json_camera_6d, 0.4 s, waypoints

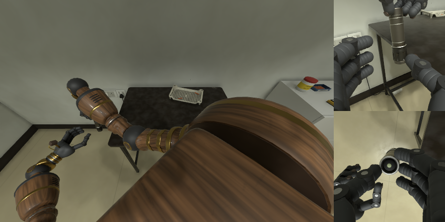R -430 39 679, -18 62 76, 97 -3 25, 21, tips 0 -19 145, 23 15 146, 0 20 147, -23 16 146. L -488 131 672, 45 -65 62, 88 43 -19, 44, tips 0 32 145, 23 -30 147, 0 -30 147, -23 -30 147. Camera 671, 0 -68 -74
{"right": {"position": [-0.430, 0.039, 0.679], "rotation": [-0.175, -0.782, 0.599, 0.968, -0.025, 0.251], "gripper": 0.021, "thumb": [0.000, -0.019, 0.145], "index": [0.023, 0.015, 0.146], "middle": [0.000, 0.020, 0.147], "ring": [-0.023, 0.016, 0.146]}, "left": {"position": [-0.488, 0.131, 0.672], "rotation": [0.143, -0.631, -0.762, 0.883, 0.429, -0.189], "gripper": 0.044, "thumb": [0.000, 0.032, 0.145], "index": [0.023, -0.030, 0.147], "middle": [0.000, -0.030, 0.147], "ring": [-0.023, -0.030, 0.147]}}

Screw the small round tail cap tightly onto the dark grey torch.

{"right": {"position": [-0.354, -0.015, 0.725], "rotation": [-0.054, -0.839, 0.541, 0.965, 0.095, 0.244], "gripper": 0.006, "thumb": [0.000, -0.016, 0.144], "index": [0.023, 0.015, 0.146], "middle": [0.000, 0.013, 0.145], "ring": [-0.023, 0.015, 0.145]}, "left": {"position": [-0.484, 0.130, 0.673], "rotation": [0.147, -0.634, -0.759, 0.882, 0.431, -0.189], "gripper": 0.044, "thumb": [0.000, 0.031, 0.145], "index": [0.023, -0.030, 0.147], "middle": [0.000, -0.030, 0.147], "ring": [-0.023, -0.030, 0.147]}}
